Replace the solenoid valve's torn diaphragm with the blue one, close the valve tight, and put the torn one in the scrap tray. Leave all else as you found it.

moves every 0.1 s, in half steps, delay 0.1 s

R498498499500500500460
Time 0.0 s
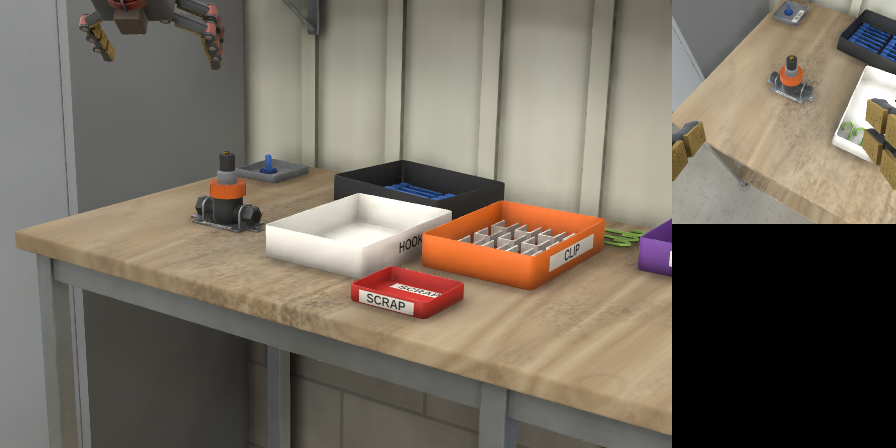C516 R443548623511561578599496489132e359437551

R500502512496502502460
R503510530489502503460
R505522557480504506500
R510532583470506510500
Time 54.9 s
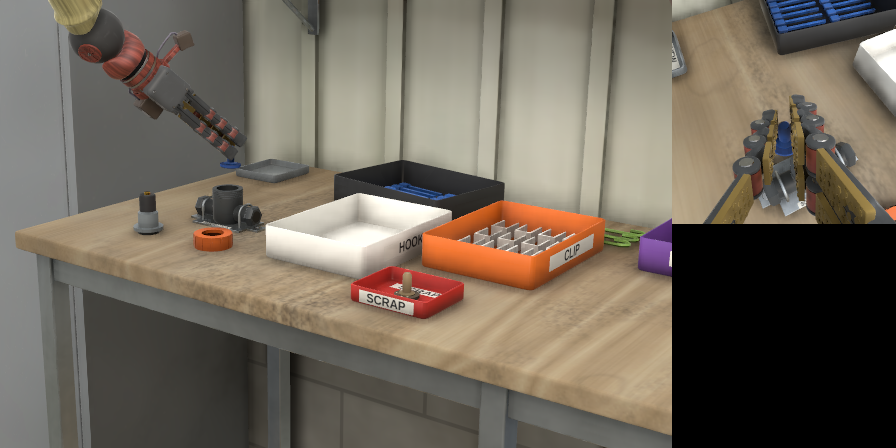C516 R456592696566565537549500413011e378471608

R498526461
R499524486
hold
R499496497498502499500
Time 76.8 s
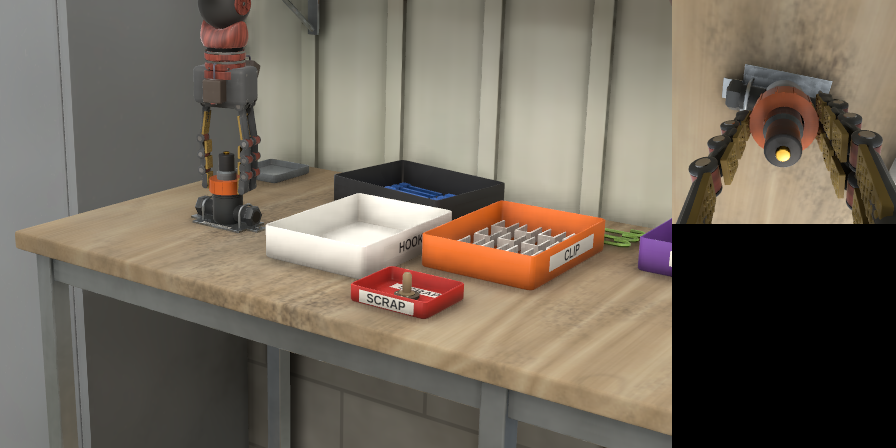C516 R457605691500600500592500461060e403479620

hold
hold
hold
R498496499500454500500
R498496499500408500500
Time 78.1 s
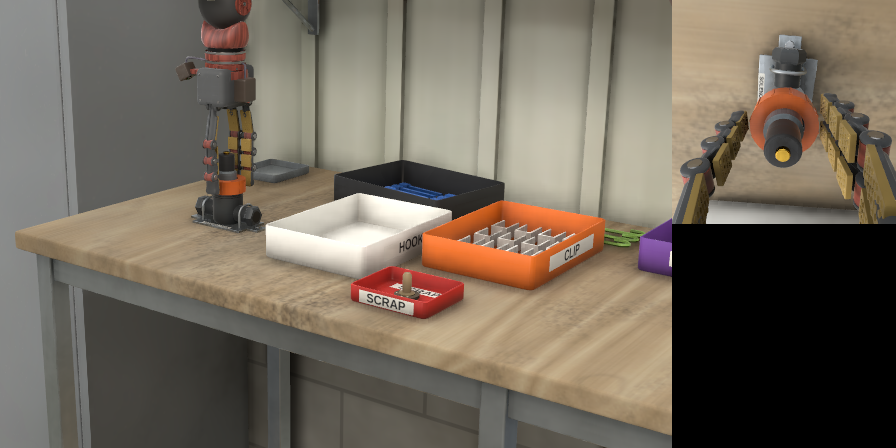C516 R457605691500600500540500592066e403479620

R498496499500382500500
R498498499500382500500
R498498499500382500500
R498498496502380501500
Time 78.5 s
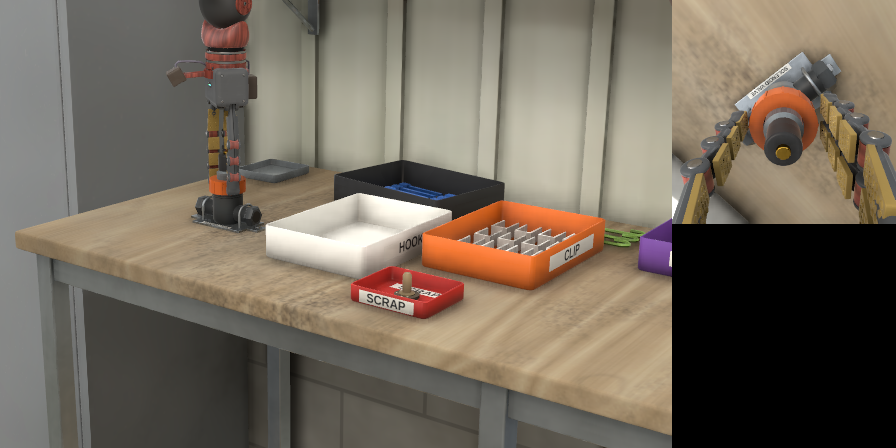C516 R457605691500600500459500591066e403480620

R498496496502380501500
R498496496500382500500
R498496499500382500500
R498496499500382500500
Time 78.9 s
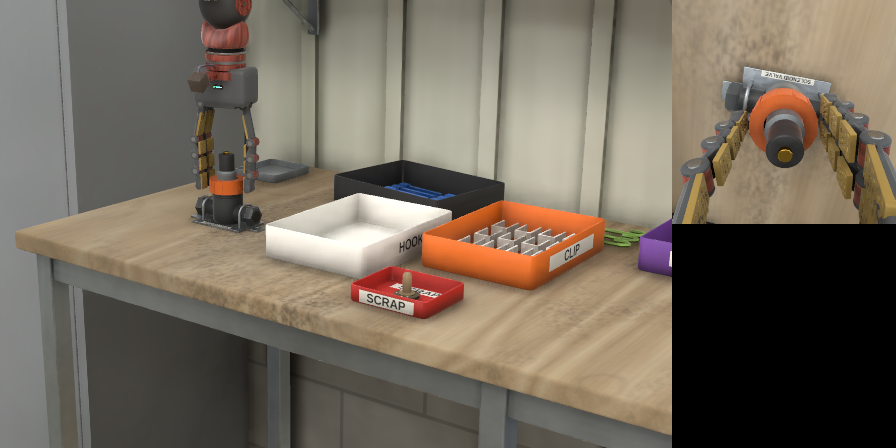C516 R457605691500600500408500540066e403479620

R498498499502382501500
R498496499502382501500
R498496499502382501500
R498496499500386500480
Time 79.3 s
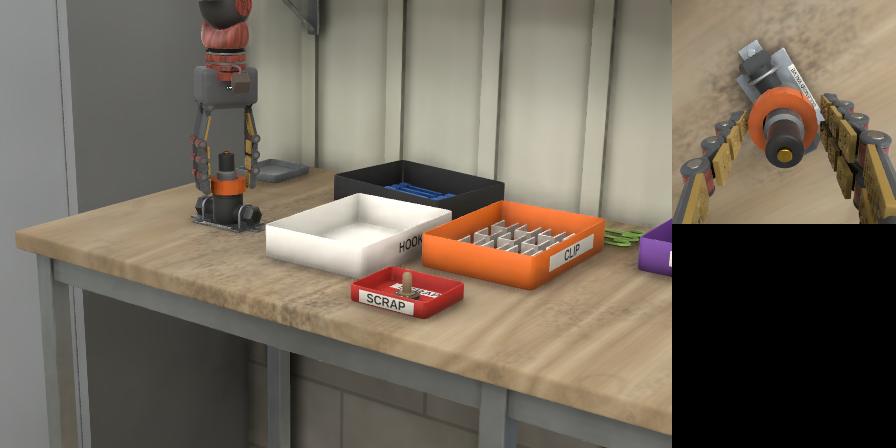C516 R457605691500600500413500450066e403480620

R499496497500410500500
R498494496500442500500
R498494496500472500500
R497494498500498500500
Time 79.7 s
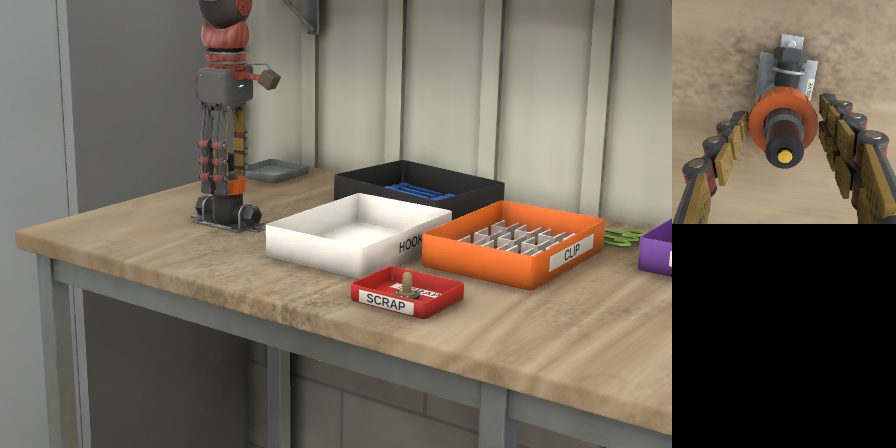C516 R457605691500600500460500408061e403480620

R498496496500546500500
R498496496500590500500
R498496496500614500500
R498494496498620499500
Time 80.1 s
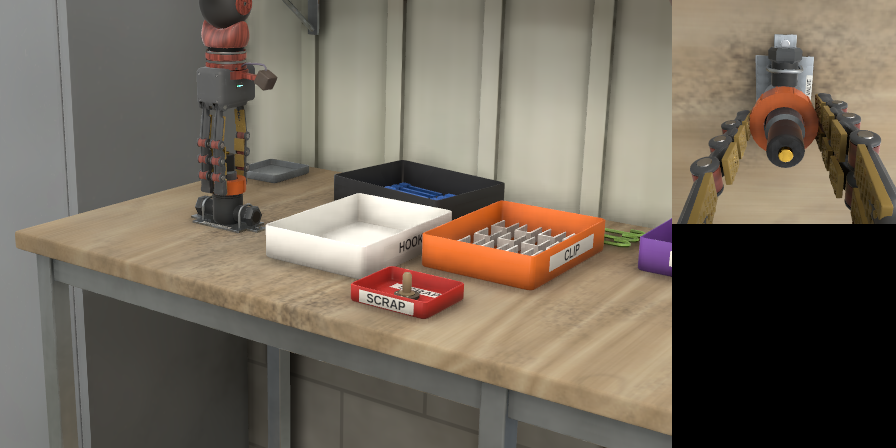C516 R457605691500600500439500421056e403480620

R498494496498622499500
R497494498498622499500
R498494496498622499500
R498494496498620499500
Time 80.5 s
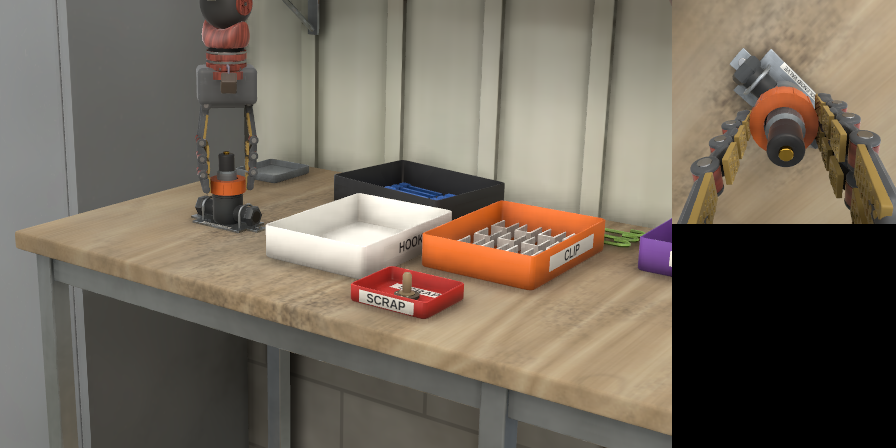C516 R457605691500600500400500493056e403480619

R498494496498620499500
R498494496498620499500
R497494498497622501500
R497494498497622501500
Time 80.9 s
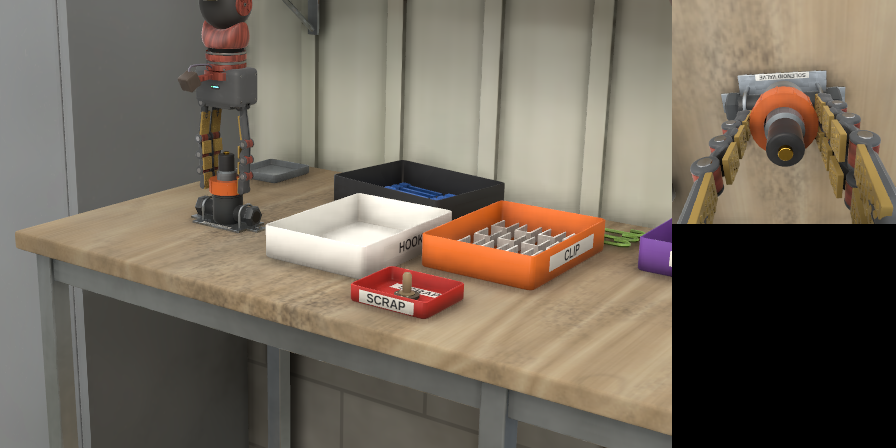C516 R458605691500600501427499569056e402479619

R497494498496622500500
R497492498496620500500
R497492498496620500500
R497492498496620500500
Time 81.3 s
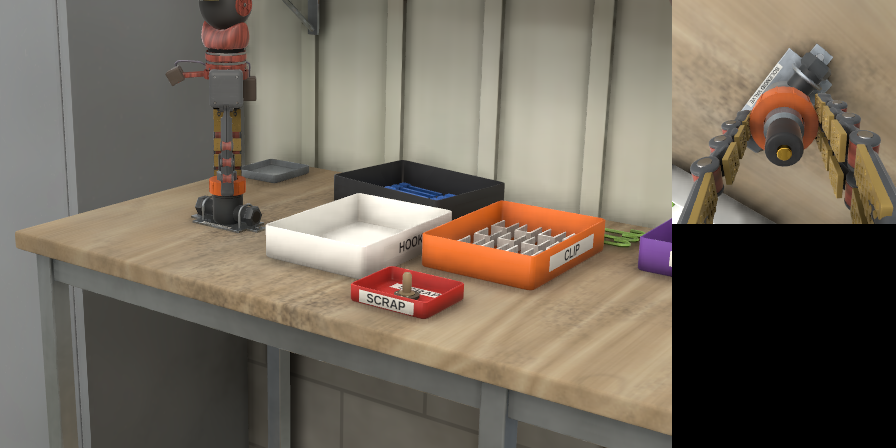C516 R458605691500600501503499600056e402480619

R497492498496620500500
R497492498497620501500
R497492498496620502500
R497492498496620502500
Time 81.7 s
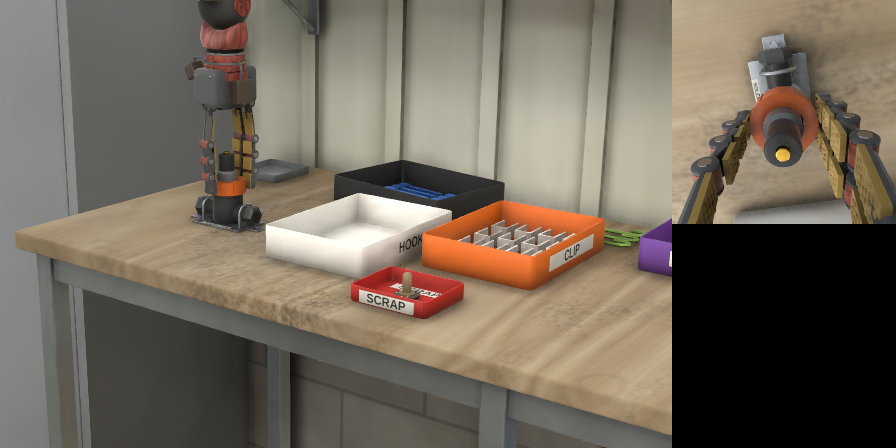C516 R457605691501600501576499565056e402479619

R497492498496620502500
R497492498496614502510
R497494498499588502500
R497494498499558502500
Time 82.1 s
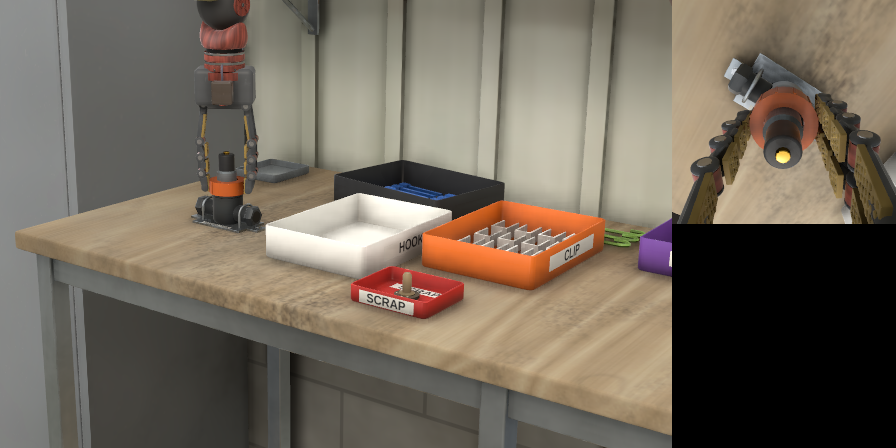C516 R457605691501600501599499488056e402480619

R497496498499530502500
hold
hold
hold
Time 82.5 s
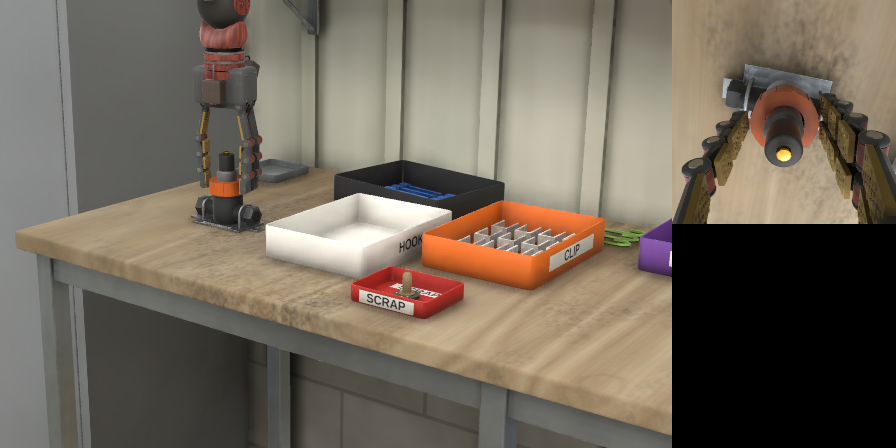C516 R457605691501600500592499461065e402480619

hold
hold
hold
R498496496500454500500
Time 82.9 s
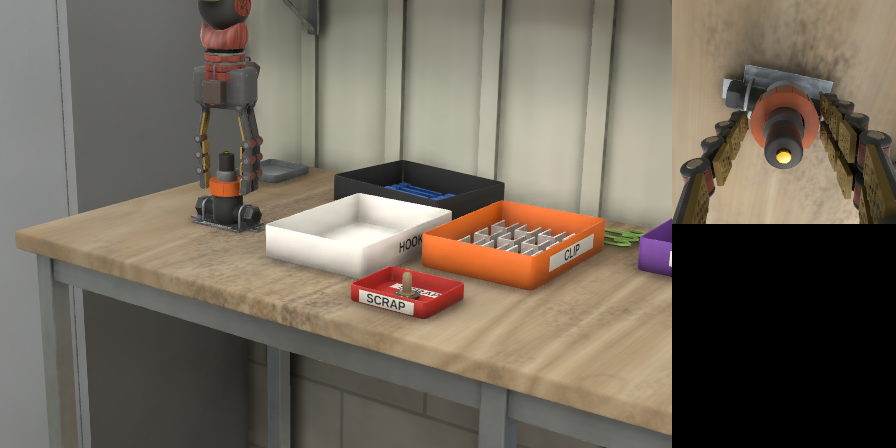C516 R457605691500600500592500461066e402480620

R499496497500408500500
R498496499501382503500
R498496499501382503500
R498496499502382501500
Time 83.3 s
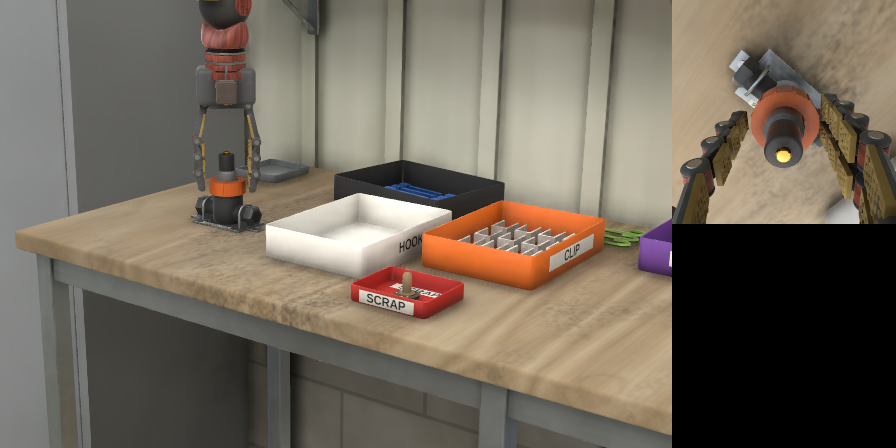C516 R457605691499600500598501522066e402480620

R499496497503382499500
R498496496500380500500
R498496496500380500500
R498496499500382500500
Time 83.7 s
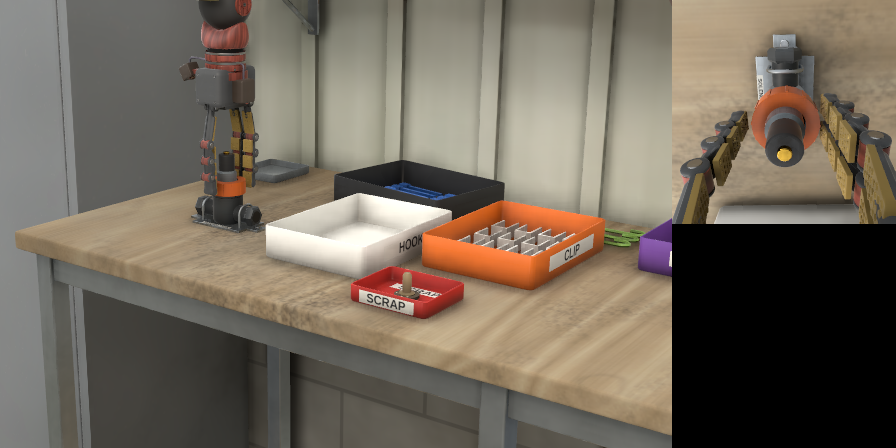C516 R457605690500600500549500587066e402480619

R498496499502382501500
R498496499502382501500
R498496499502382501500
R498496499500382500500
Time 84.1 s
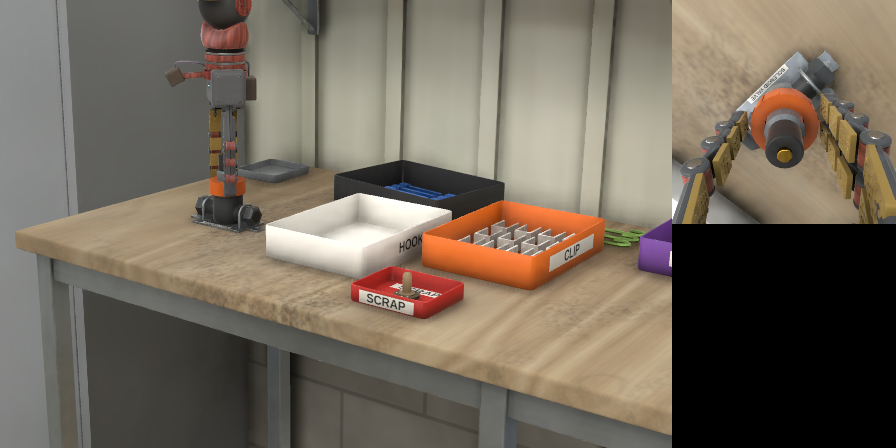C516 R457605691500600500469500595066e402480619

R499496497500382500500
R499498497500380500500
R498498499502380501500
R498496499502382501500
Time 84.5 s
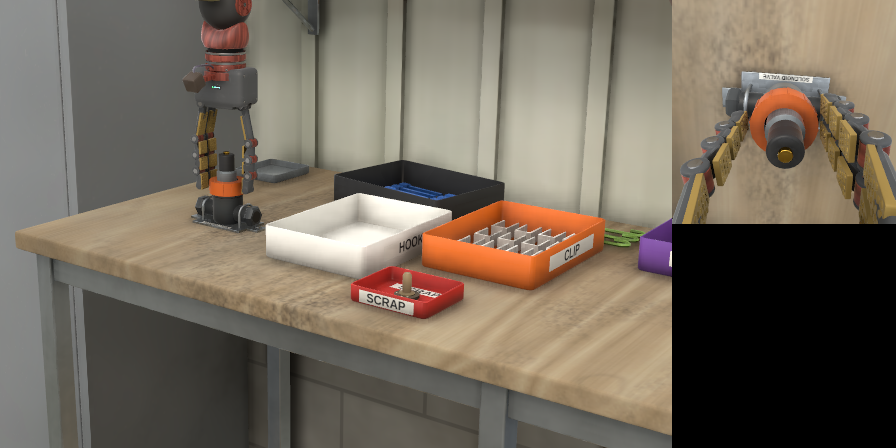C516 R457605691500600500408500540066e402481619

R498496499500382500500
R499496497500382500500
R497496498500382500500
R498496499502382501500
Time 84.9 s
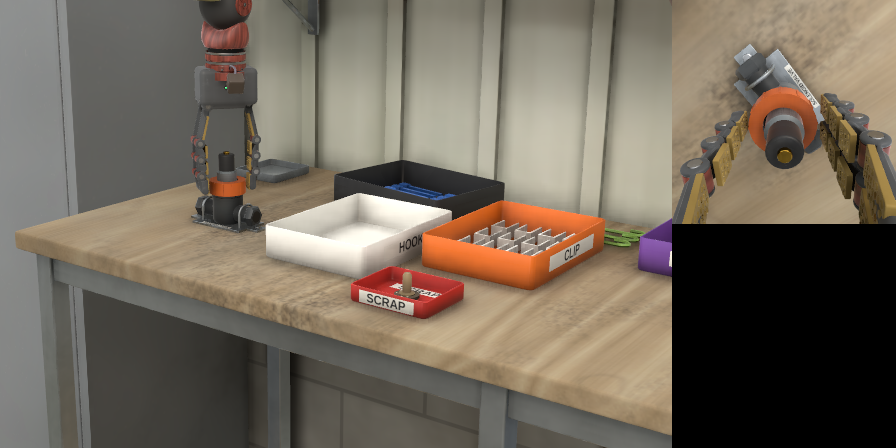C516 R457605691500600500409500459066e402481620

R498496499502386501480
R499496497502412501500
R499496497500442500500
R499496497500472500500
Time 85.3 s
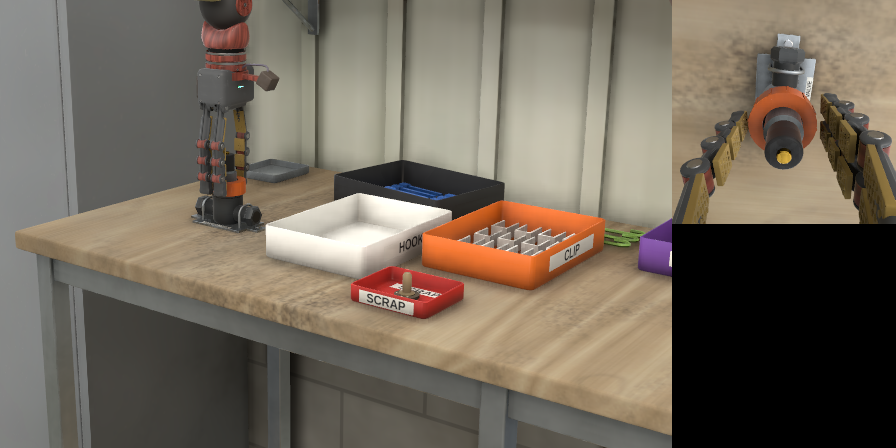C516 R457605691500600500457500410066e402481619

R498496499500496500500
R498496499501544498500
R497496498500590500500
R498496496498614499500
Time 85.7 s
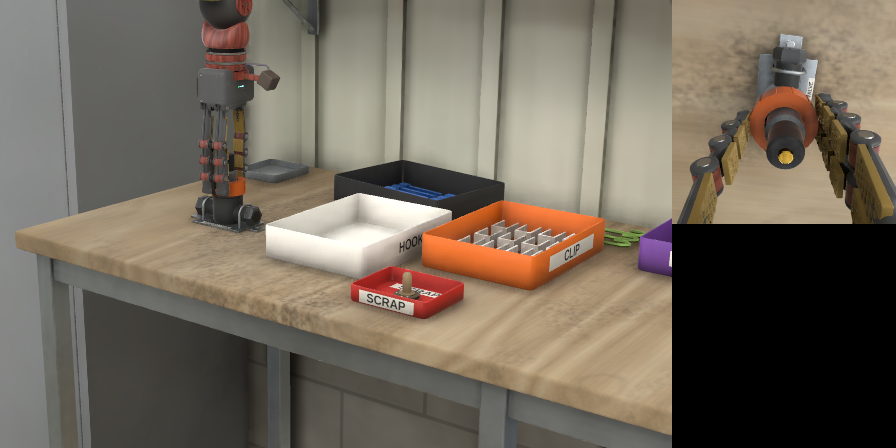C516 R458605691500600500447500415056e402481619

R498496496498620499500
R498496496498620499500
R498496496500620500500
R498496496498620499500
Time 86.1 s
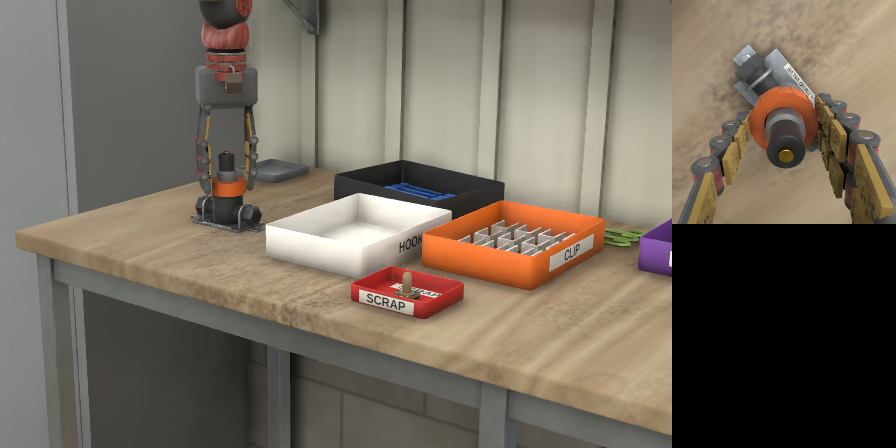C516 R457605691500600500401500483056e402481619

R498496496498620499500
R498496496498618499500
R498494496498618499500
R498494496498618499500
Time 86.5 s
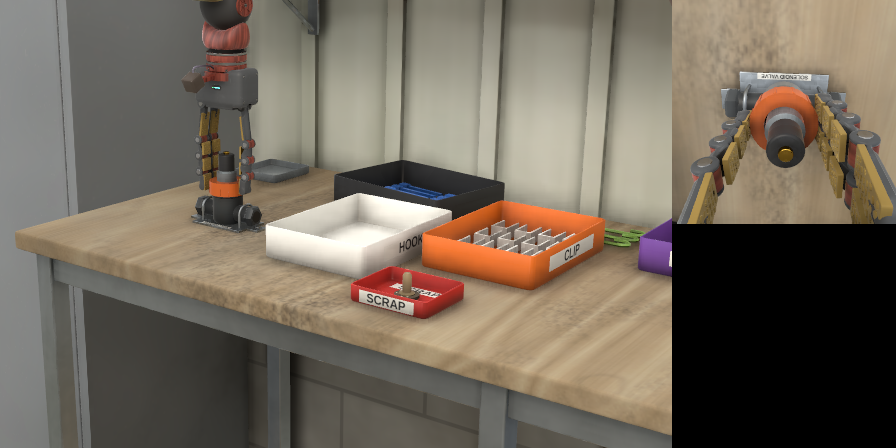C516 R457605691500600501421499562056e402481619

R498494496497620498500
R498494496496618500500
R498494496496618500500
R498494496496618500500
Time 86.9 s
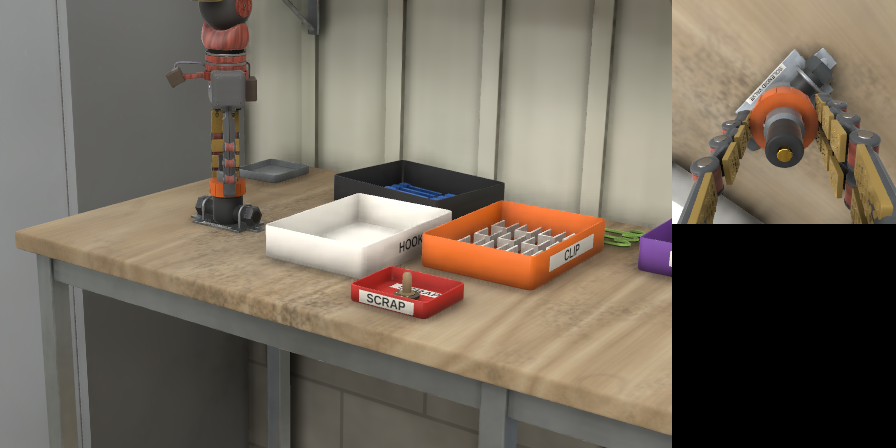C516 R457605691500600501493499600056e402481619

R498494496496620500500
R498494496496620500500
R498494496496618502500
R498494496496618502500
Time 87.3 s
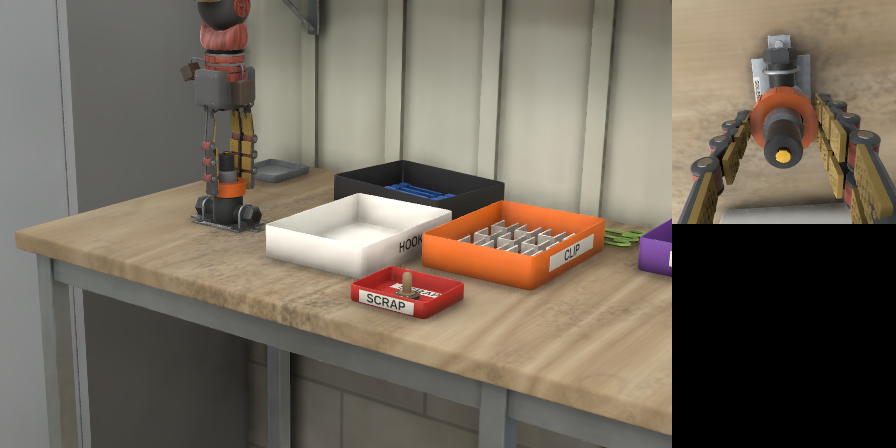C516 R457605691501600501570498572056e402480619

R498494496496618502500
R498492496496620502500
R498492496498614503510
R498494496498588503500
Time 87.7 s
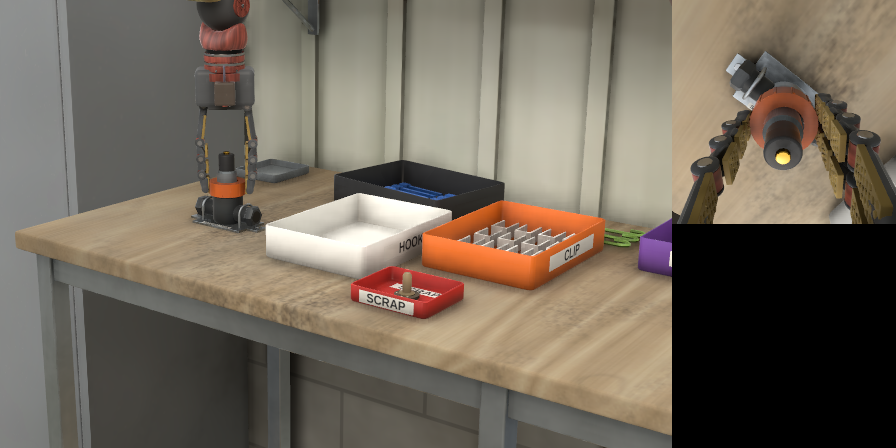C516 R457605691501600501600499497056e402480619

R498496496498558503500
R498496496498530503500
Re513502517
hold
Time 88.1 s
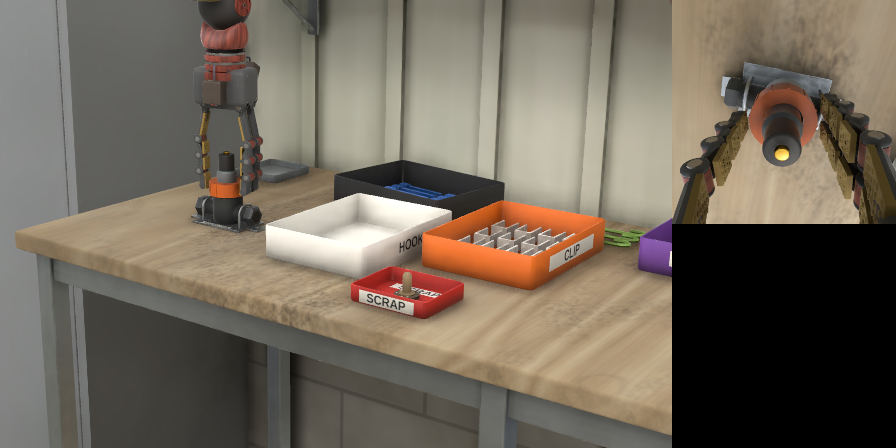C516 R457605690500600500592500461066e402481619

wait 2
Re509494512
hold
Re509496512
Re509496512
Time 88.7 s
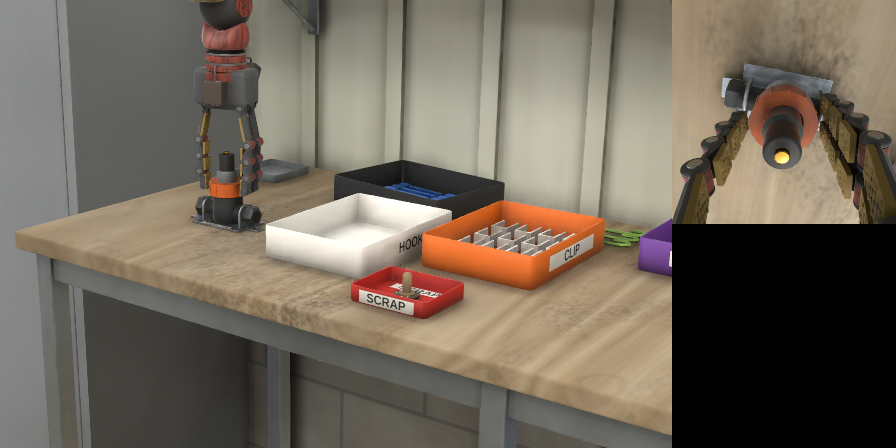C516 R457605690500600500592500461066e402481619

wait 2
R498496499500454500500
R498496499502408501500
R498498499502384501500
R498498496502384501500
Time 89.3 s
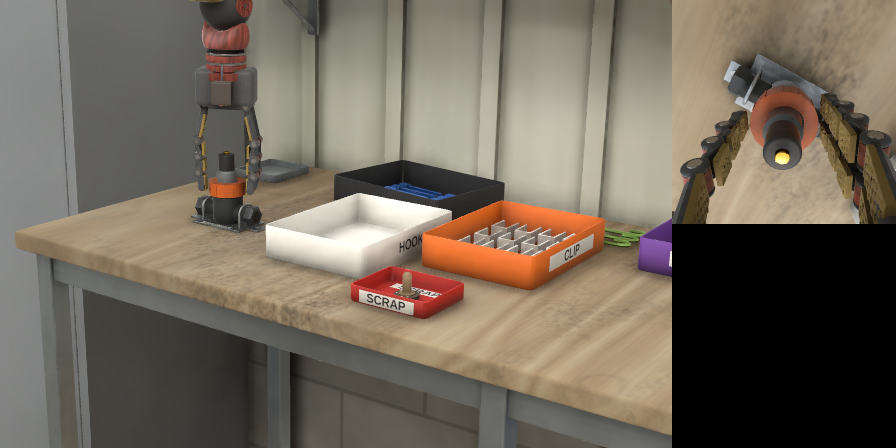C516 R457605691499600500600501501066e402482619

R498496496500384500500
R498496499502382501500
R498496499502382501500
R499496497502384501500
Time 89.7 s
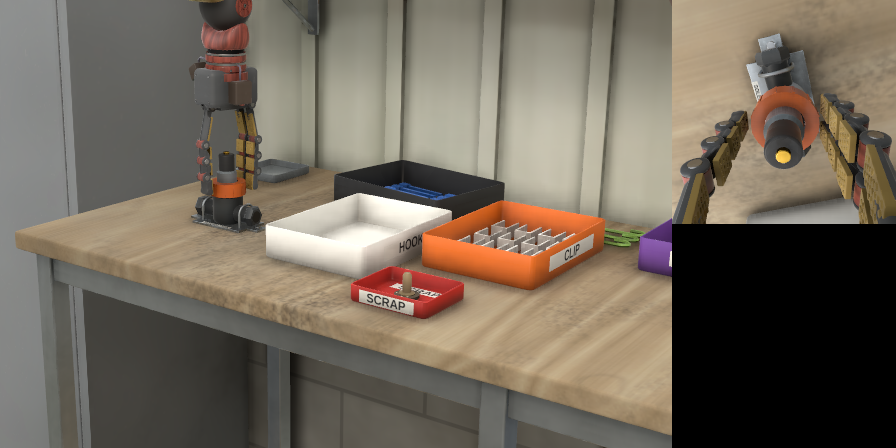C516 R457605691500600500567500574066e402482619

R499496497500384500500
R498496499500384500500
R497498498502382501500
R497498498502382501500
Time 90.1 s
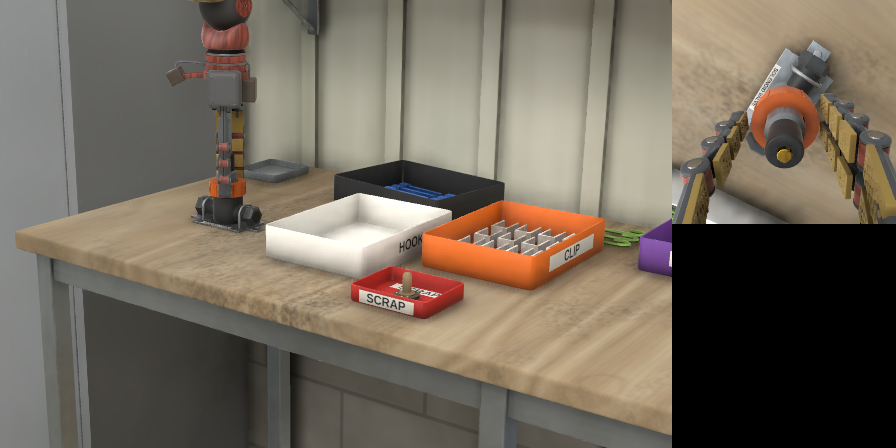C516 R457605691500600500492500600066e402482619

R499496497502384501500
R498496499500384500500
R498496499500384500500
R498498499500382500500
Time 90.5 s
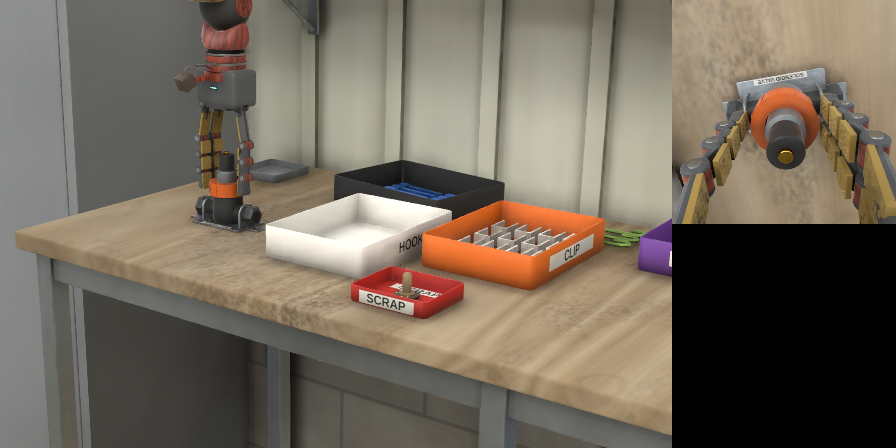C516 R457605691500600500421500562066e402482619

R499496497502382501500
R499496497502384501500
R498496499502384501500
R498496499500382500500
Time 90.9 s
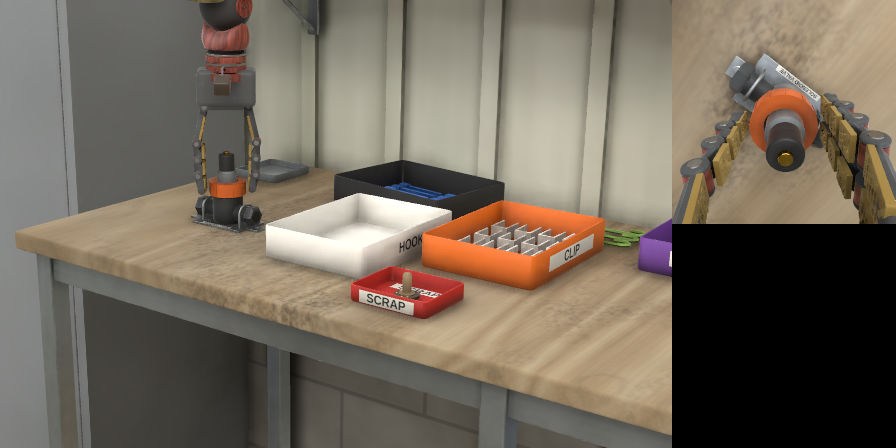C516 R457606690500600500401500484066e402482619

R498496499500382500500
R498496499502384501500
R498496499502384501500
R499496497502388501480
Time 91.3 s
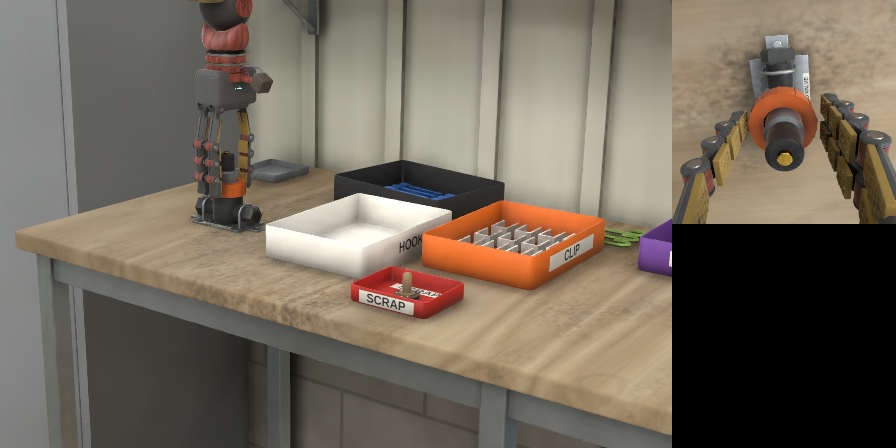C516 R457606691500600500445500417066e402482619

R498496499500412500500
R498496499500442500500
R497498501500472500500
R498496499500498500500
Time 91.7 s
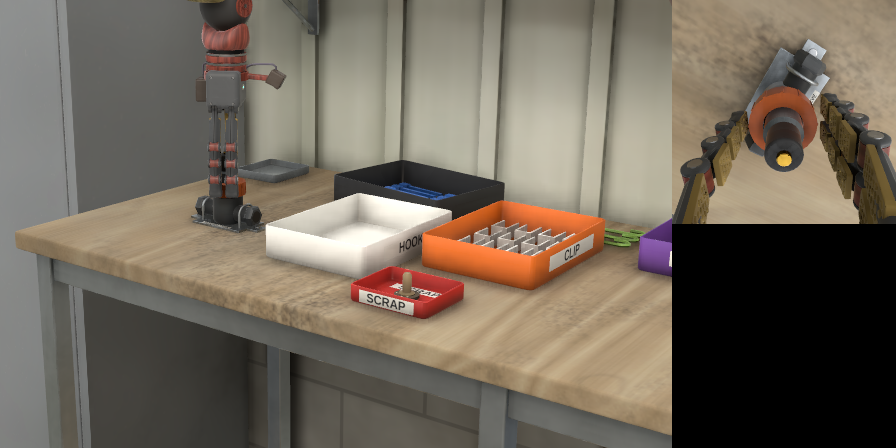C516 R457606691500600499497499400064e402482619

R497496498501544498500
R498496496501588498500
R498496496500612500500
R498496496500618500500
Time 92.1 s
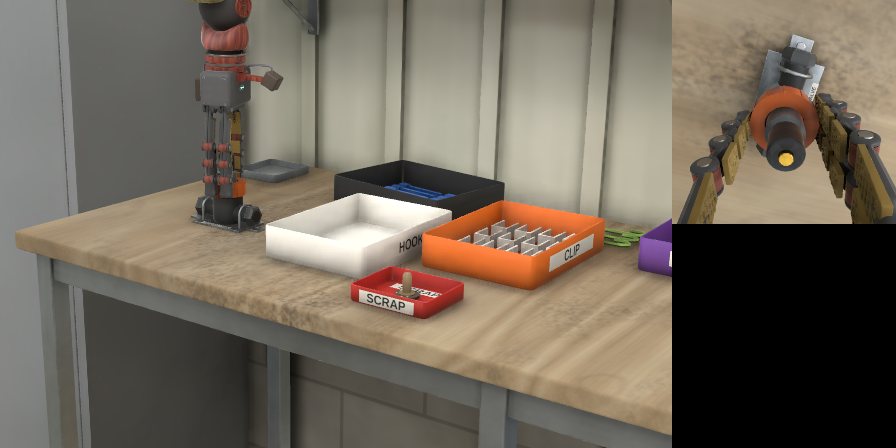C516 R457606691500600500470500405056e402482619

R498496496500618500500
R498496496498618499500
R498496496498618499500
R498496496498618499500
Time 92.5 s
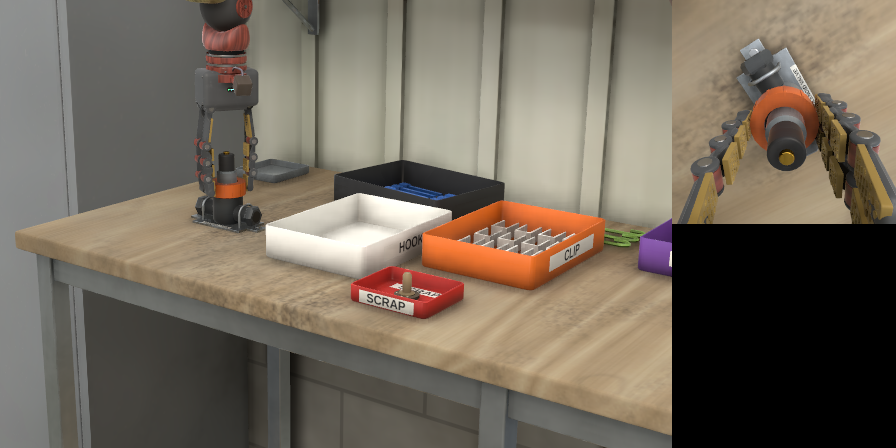C516 R458606691500600500406500467056e402482619

R498494496498616499500
R498494496498616499500
R498494496498618499500
R497494498498618499500
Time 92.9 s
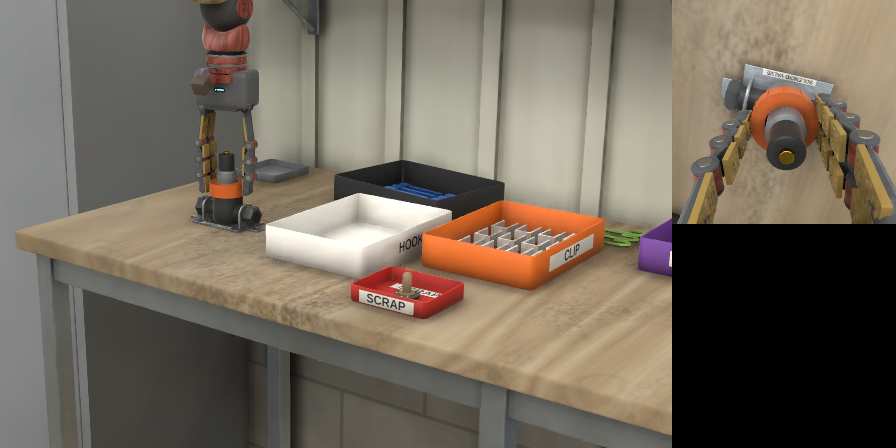C516 R458606691500600501411499546056e402482619

R497494498498618499500
R497494498497618498500
R497494498496618500500
R497494498496616500500
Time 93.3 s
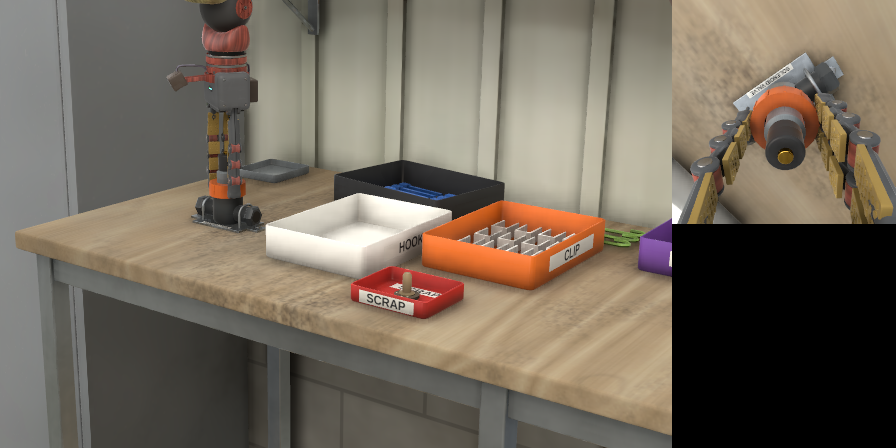C516 R458606691500600501473499596056e402482619

R497494498496616500500
R497494498496616500500
R497492498496616500500
R497492498497616501500
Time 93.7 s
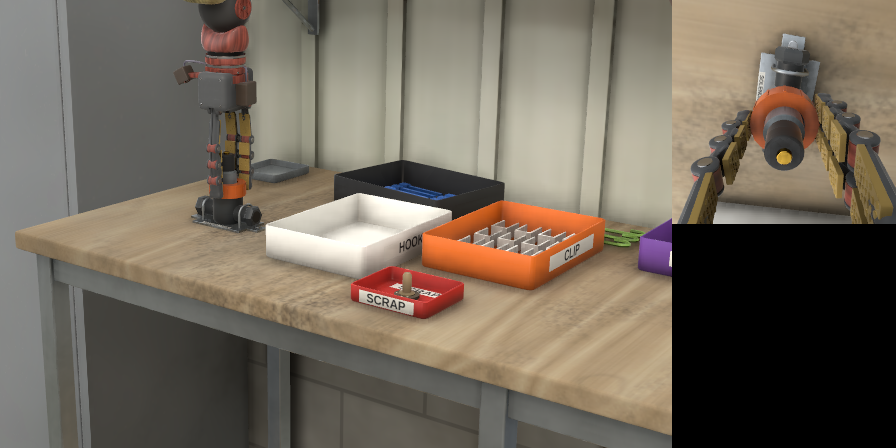C516 R458606691500600502543499590056e402481619

R498492499496616502500
R498492499496612502500
R498492499499590502500
R498494496501568498500
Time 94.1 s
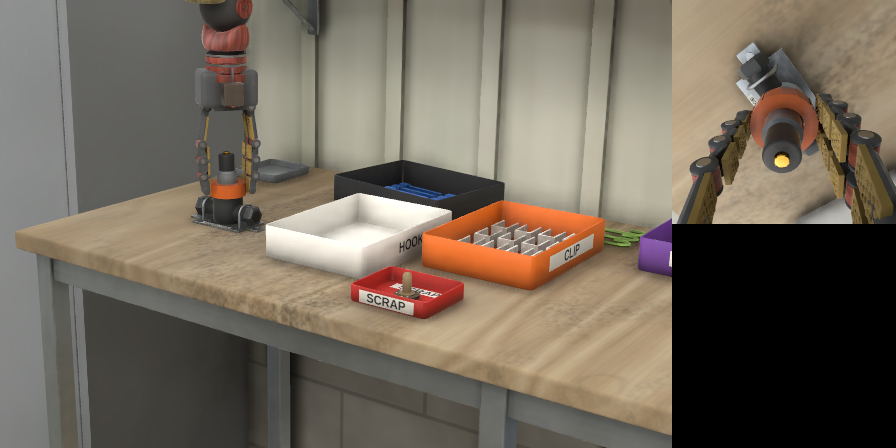C516 R457606691500600500597500526056e402482619

R499494495500554500500
R498494496500550500500
R498496499499548502500
R498496496498548499500
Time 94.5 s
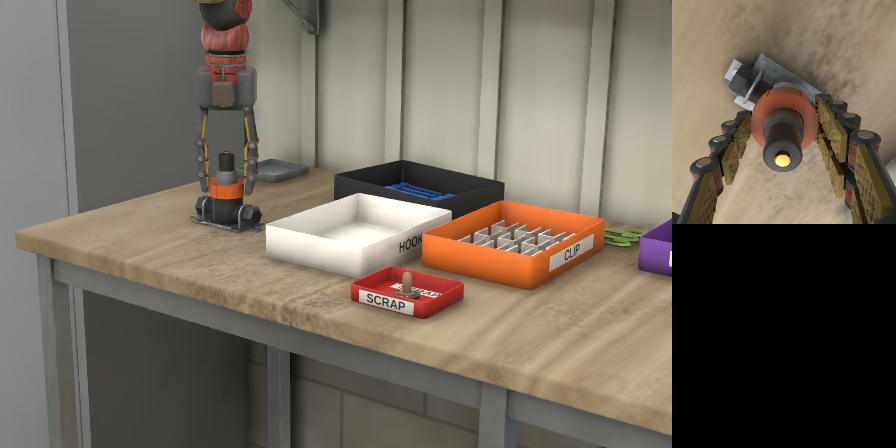C516 R457606691500600500600500493056e402482619

R497498493498548499500
R497500493500546500500
R499500497499532502500
R499500497499516502500
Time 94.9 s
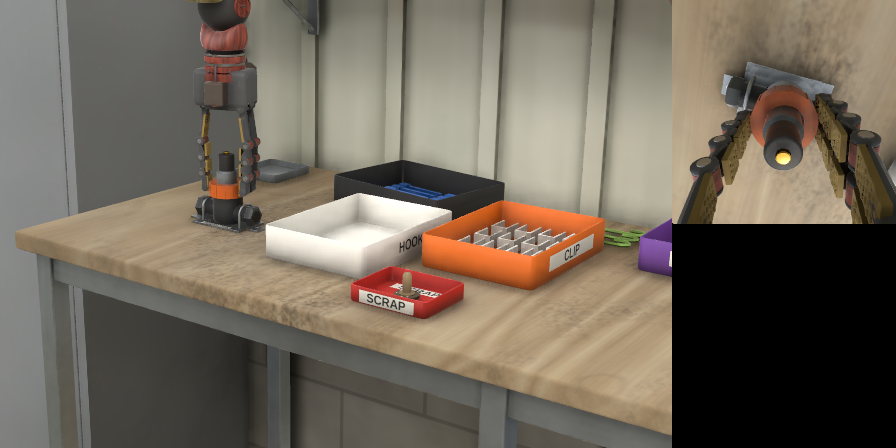C516 R457606691500600500594500466056e402482619

hold
R499500497500506500500
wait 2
R499500497500506500514
hold
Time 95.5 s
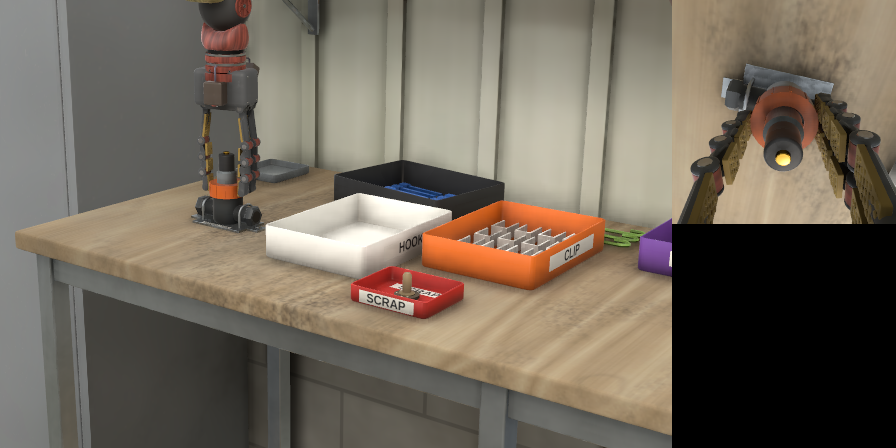C516 R457606691500600500593500463056e402482619

hold
hold
hold
hold
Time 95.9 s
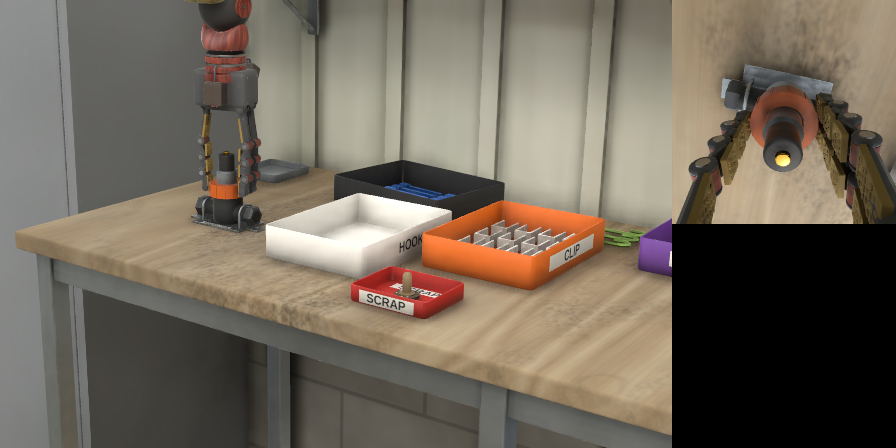C516 R457606691500600500592500462060e402482619

hold
R497496498500500500500
R497492498500500500520
R498474499
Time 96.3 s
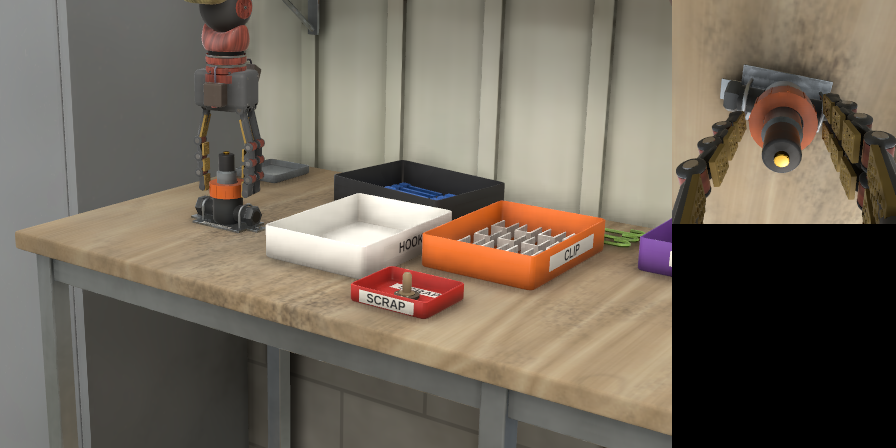C516 R457606691500600500592500461071e402482619

R498448499
R496418495505498499500
R492404490509496496540
R487408483519492493540
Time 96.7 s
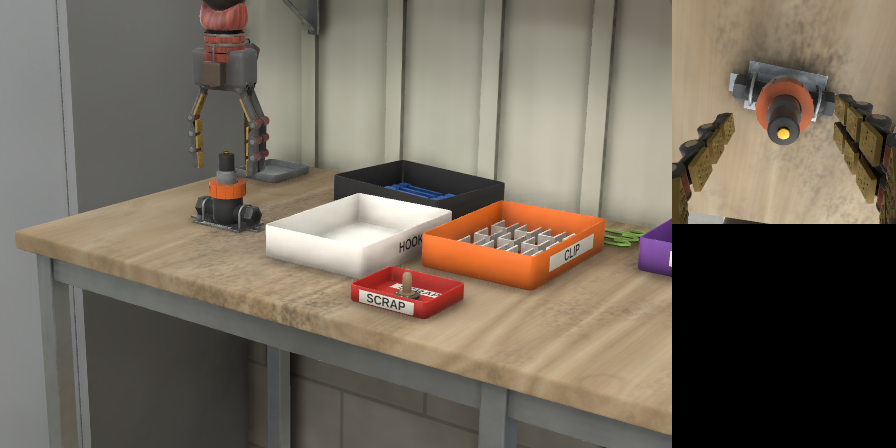C516 R457595690501600502592500462091e400477616

R481430477528490489539
R476450474532488489500
R476458474534488490500
R476464474534488490500
